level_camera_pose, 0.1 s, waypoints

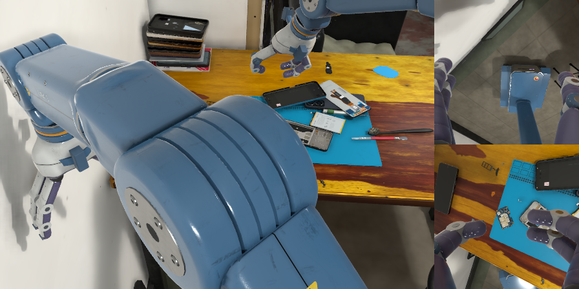R 121 592 826, -33 91 27, 92 24 30, 45, tips 0 -32 130, 12 30 130, -12 30 130. L -203 521 404, 0 100 0, 76 0 65, 126, tips 0 75 145, 12 -74 147, -12 -74 147. Camera 1533, -1 71 71, 100 1 0
R530648457467591527592524530045t500500500i500500500m500500500 L449630351500600500576500565126t500500500i500500500m500500500

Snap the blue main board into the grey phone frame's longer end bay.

R521654452484595528585499553045t500499501
